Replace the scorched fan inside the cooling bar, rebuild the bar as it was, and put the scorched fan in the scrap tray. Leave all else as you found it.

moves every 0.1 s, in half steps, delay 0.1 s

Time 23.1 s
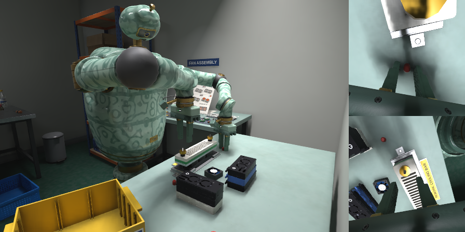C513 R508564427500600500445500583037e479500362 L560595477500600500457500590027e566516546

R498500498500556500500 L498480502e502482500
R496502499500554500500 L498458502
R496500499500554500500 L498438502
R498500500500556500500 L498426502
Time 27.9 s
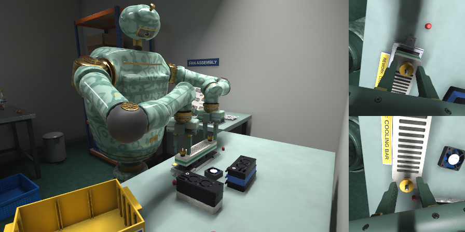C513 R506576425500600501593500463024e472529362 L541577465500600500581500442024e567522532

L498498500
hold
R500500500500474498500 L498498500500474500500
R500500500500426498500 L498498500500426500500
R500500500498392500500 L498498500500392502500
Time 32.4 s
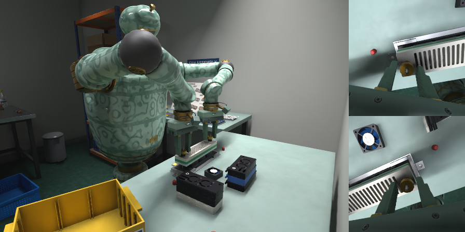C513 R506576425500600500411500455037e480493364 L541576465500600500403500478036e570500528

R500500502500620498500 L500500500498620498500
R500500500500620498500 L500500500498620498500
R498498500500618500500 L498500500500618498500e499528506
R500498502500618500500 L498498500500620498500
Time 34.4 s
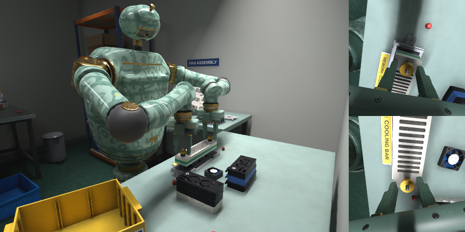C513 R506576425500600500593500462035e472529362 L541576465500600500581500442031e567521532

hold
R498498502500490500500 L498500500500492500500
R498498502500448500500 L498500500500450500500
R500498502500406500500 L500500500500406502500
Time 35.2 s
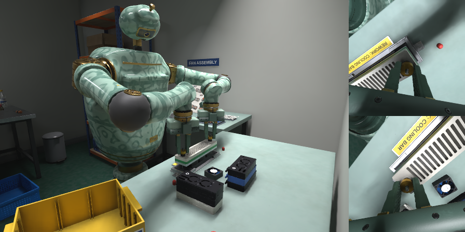C513 R506576425500600501591500541023e474521361 L541576464500600500598500518023e568517532

R500498500500380498500 L498500502502380502500
R500498500500380498500 L498500502500380502500
R500498500500380498500 L498500502499380504500
R502498500500380498500 L498500500499380504500
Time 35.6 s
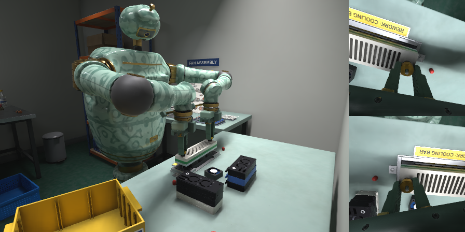C513 R506576425499600500526500597023e476511361 L541576464501600500548499588023e569512531

R502498500500380498500 L498500500499380504500
R502498500500380498500 L498500500500380502500
R502498500500380498500 L498500500500380502500
R502498502500380498500 L498500500500380502500
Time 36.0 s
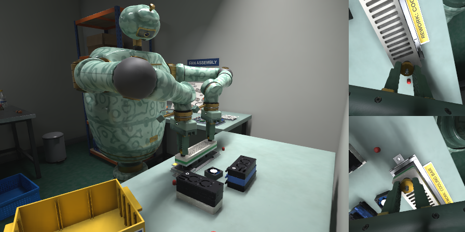C513 R506576425499600500441499581023e478503361 L541576464501600500462500593023e570507530

R502498502500382498500 L498500500500380502500
R500498502500380498500 L498500500499380504500
R500500502500380498500 L498500500499380504500
R500500502500380498500 L498500500500380502500
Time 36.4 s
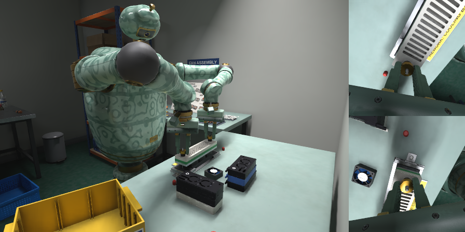C513 R506576425500600500400500506023e480495363 L541576464501600500404501529023e570502529

R500500502500380500500 L498500500500380502500
R500500502500380500500 L498500500499380504500
R500500502500380500500 L498500500499380504500
R500500502500380500500 L500500500499380504500
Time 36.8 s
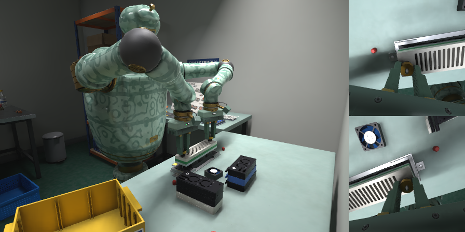C513 R506576425500600501441500419023e482487367 L541576464501600500424501435023e569496527

R498500500500380500500 L500500500499380504500
R498500500500388500500 L500500500500388502500
R498500500500430500500 L500500502500430502500
R498500500500474500500 L500500502500474502500
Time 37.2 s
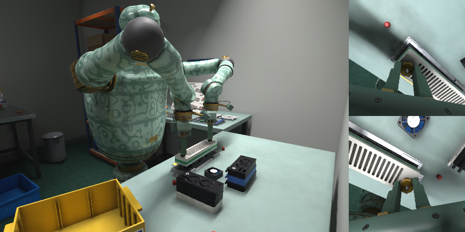C513 R506576425500600501520501402023e483482370 L541576464500600500496500400023e569492525

hold
hold
R498500500500502500514 L500500502500502500514
hold
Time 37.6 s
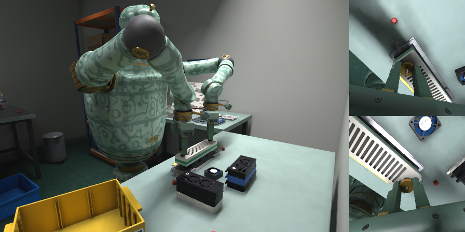C513 R506576425500600501525501403024e483482370 L541576464500600500501500400023e569492525

hold
hold
hold
hold
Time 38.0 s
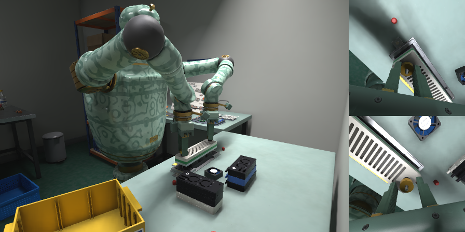C513 R506576425500600501525501403037e483482369 L541576464500600500501500400025e569492525

R500498500500508500500 L498500500500508500500
R500498500500550500500 L498500498500550500500
R500500500500594500500 L500500500500594498500
R500500500500616500500 L500498500498616498500e504528513
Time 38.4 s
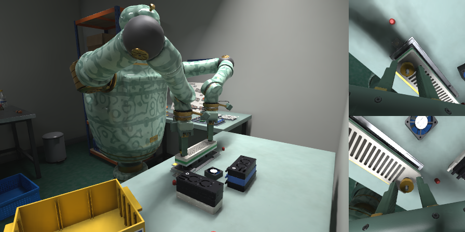C513 R506576425500600501510501400037e482483369 L541576464500600500486500401037e569493526

R498500502500618500500 L498498500498620500500
R498498502500618500500 L500500500500620498500
R498500500500620500500 L500500500500620498500
R500500500500620500500 L500500500500618498500
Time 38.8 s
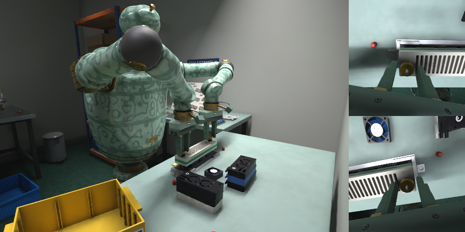C513 R506576425500600501430500428037e481488366 L541576464500600500415500447037e570499527

R500500500500622500500 L500500500498620500500
R500500500500620500500 L498500502498620500500
R498500502500620500500 L498498502498620498500
R498498502500620500500 L500498500498620498500
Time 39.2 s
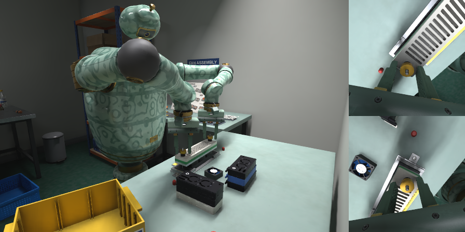C513 R506576425500600501400500509037e480496363 L541576464499600500405499532037e570503529

R498498502500620500500 L500500500500622498500
R500500500500620500500 L500500500500622498500
R500500500500620500500 L498498500498620498500
R500500500500620500500 L498500500498620498500
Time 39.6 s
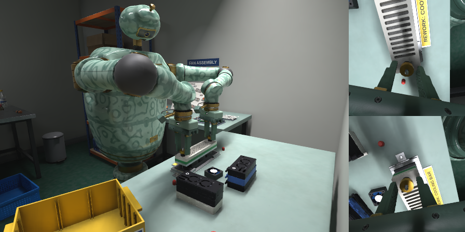C513 R506576425500600501454499589037e478505361 L541576464500600500477500597037e569508530

R498500502500620500500 L500500500498620498500
R498500502500620500500 L500500500500618498500
R500500500500620500500 L500498502500620498500
R500500500500620502500 L500498500498620498500
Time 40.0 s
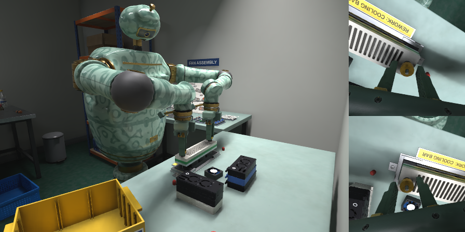C513 R506576425500600501530499595037e476512360 L541576464500600500551500586037e569512531

R500500502500618502500 L500500500498620498500e495530507
R498500502500618500500 L498500502500620498500
R498500502500620500500 L498500502500620498500
R498500500500618502500 L498498500500618500500
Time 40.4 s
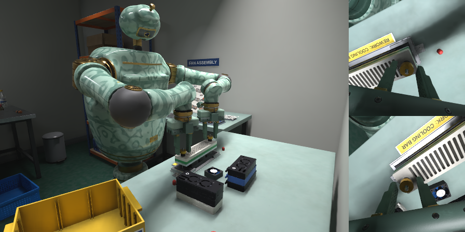C513 R506576425500600501593500537037e474521361 L541576465500600500599500513037e568517532

R500498500500610502500 L500500500500610500500
R500498502500570500500 L500500500500570498500
R500500502500526500475 L500498500498526498475
L500498500500504500500
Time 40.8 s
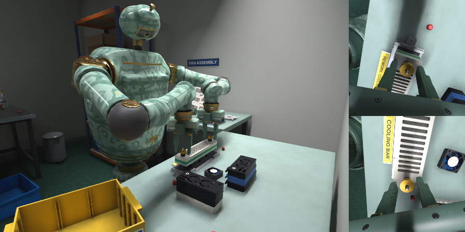C513 R506576425500600501593500463035e472528362 L541576464500600500581500442037e567521532

hold
hold
R498500500500490500500 L500500500500490500500
R500500500500450500500 L500500500500450500500
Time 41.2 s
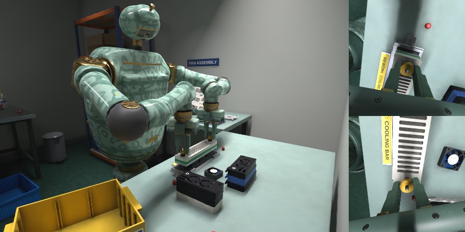C513 R506576425500600501593500463024e472528362 L541576464500600500582500442023e567520532

R500500500500406500500 L500500502500406502500
R500500500498384498500 L500500502500384502500
R500500500498380498500 L500500502500382502500
R500500500500380498500 L498500500500380502500
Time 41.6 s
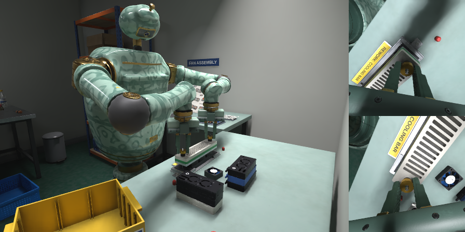C513 R506576425500600501598500519024e474522361 L541576465500600500600500495023e568517532

R500500500500380500500 L498500500500380502500
R500500500500380498500 L498500500500380502500
R502500500500380498500 L498502500499380504500
R502500500500380498500 L498502500499380504500
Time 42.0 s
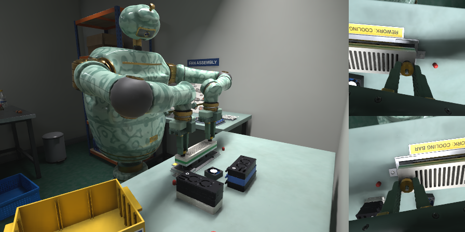C513 R506576425500600501537500593024e476511361 L541576464501600500558499582023e569511531

R502500500500380498500 L498502500499380504500
R502500500500380498500 L498502500500380502500
R500500500500382500500 L498502500500380502500
R500500500498382500500 L498502500500380502500
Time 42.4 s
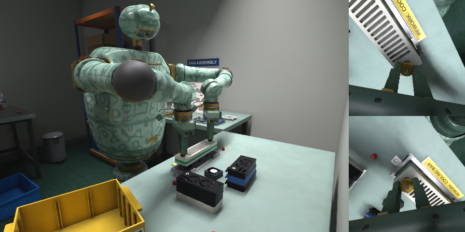C513 R506576425500600501451499587023e478502361 L541576464501600500473500596023e570507530

R500500500500380498500 L498502500500380502500
R502500500500380498500 L498502502499380504500
R502500500500380498500 L498502502499380504500
R502500500498380500500 L498502502501382504500
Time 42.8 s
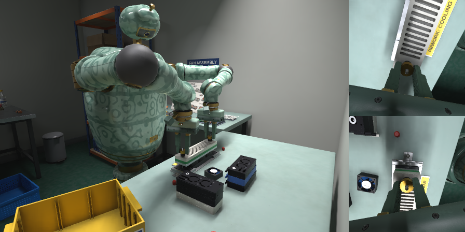C513 R506576425500600501404500527023e479497363 L541576464501600500413501549023e570503529

R502500500498380498500 L498502502501382504500
R502500500500380498500 L498502502501380504500
R502500500500380500500 L498502502502378502500
R502500500500380500500 L498502502500378502500
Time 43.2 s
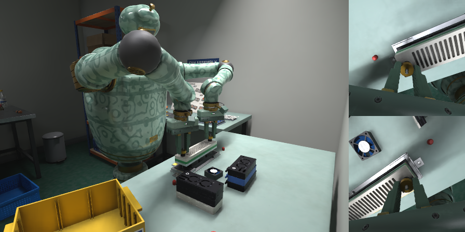C513 R506576425500600501425500434023e481488366 L541576464501600500411501454023e569497527

R502500500500380498500 L498502502499380504500
R502500500500380498500 L498502502499380504500
R502500500498388500500 L498502502499388504500
R502500500498428500500 L498502502500430502500
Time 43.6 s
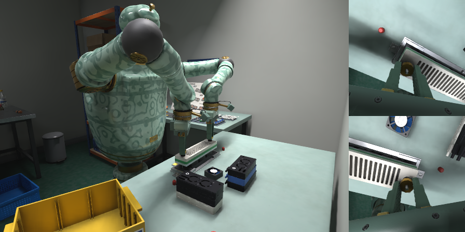C513 R506575425500600501493501400023e482483369 L541576464501600500470500405023e569493526

L498502502500474502500
R502500500500496498500
hold
hold
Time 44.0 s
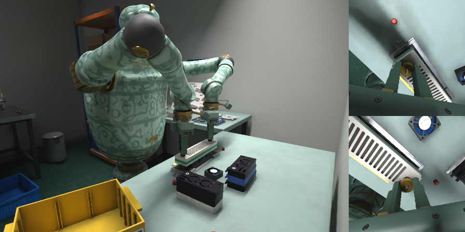C513 R506575425500600501525501403023e483481370 L541576464501600500501500400023e569492525

R502500500500502500514 L498502502500500502514
hold
L500502500500502500500
hold
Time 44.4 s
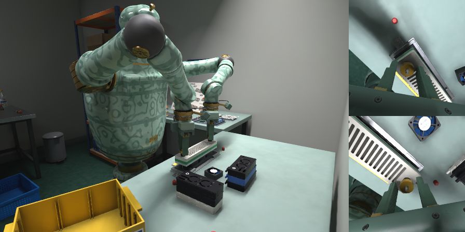C513 R507576425499600501525501403037e483481370 L541576464500600500502500400037e569492525

R498500502500508498500 L498498500500510500500
R498500502500548500500 L498498500500550500500
R500498500500594500500 L500500500500594500500e504524511
R500498498500616500500 L500500500498614500500
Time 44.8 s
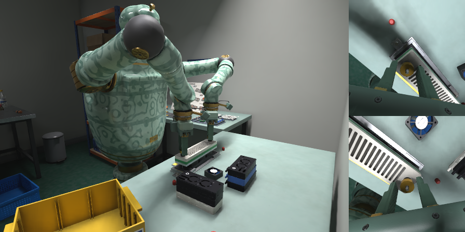C513 R506576425500600501510501401037e483482369 L541576464500600500485500401037e569493525

R500500500500620500500 L498500500498620498500
R498500502500620500500 L498498500498620498500
R498500502500620500500 L500498502500620498500
R498500502500620500500 L500500502500620498500
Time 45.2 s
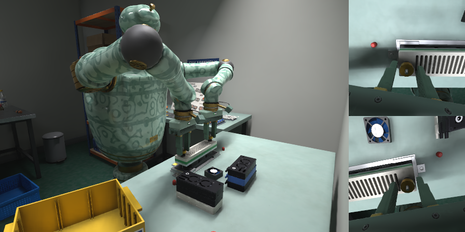C513 R506575425500600500422500437037e481490366 L541576464500600500410500457037e570499528

R500500500500620500500 L500500500500620498500
R500500500500618500500 L500500500500620498500
R500500500500620500500 L498500500498620498500
R498500500500620500500 L498500500498620500500
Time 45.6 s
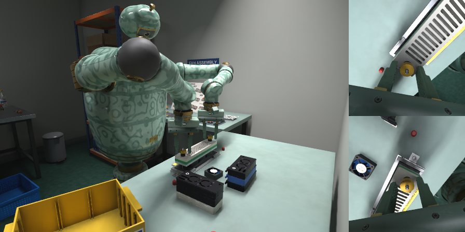C513 R506576425500600500402499520037e480497363 L541576464500600500410500543037e570503529

R498498502500620500500 L500500502500620498500
R498498502500620500500 L500498500500620498500
R500500500500620500500 L498498500498620498500e498528508
R500500500500618500500 L500500500498618498500
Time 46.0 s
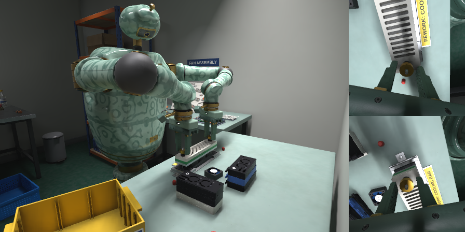C513 R506575425500600501454499589037e478505361 L541576464500600500477500597037e569508530

R498500502500620500500 L500500500500620498500
R498500502500620500500 L500500500500620498500
R498500500500620502500 L498500500498620498500
R500500500500618502500 L498498502498620498500
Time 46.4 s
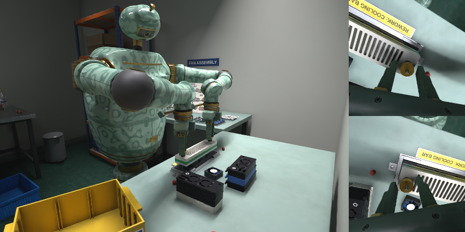C513 R506575425500600501540499592037e476513360 L541576464500600500561500579037e569513531

R500500500500620500500 L500498502500620498500
R500500500500620500500 L500500500500618498500
R498500502500620502500 L500500500500620498500
R498500502500620502500 L500500500500620498500
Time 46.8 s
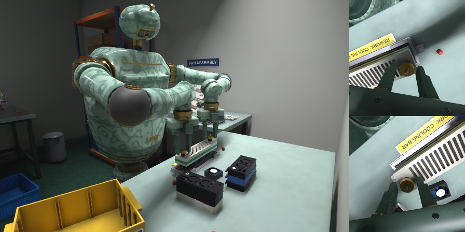C513 R506576425500600501597500526037e474522361 L541576464500600500600500503037e568517532

R500500502500610502500 L500500500500610500500
R500500500500568500500 L498498500500570500500
R500500500500526500475 L498498502500526500475
hold
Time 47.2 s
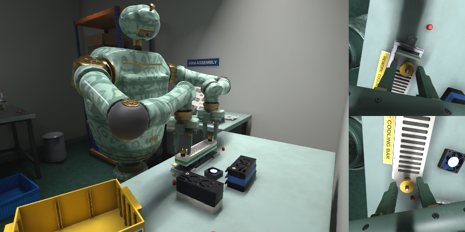C513 R506576425500600501593500463037e472528362 L541576464500600500582500442034e568520532

L500500500500500500500
hold
R498498502498490500500 L500500500500492500500
R498498502498450500500 L500500500500450500500
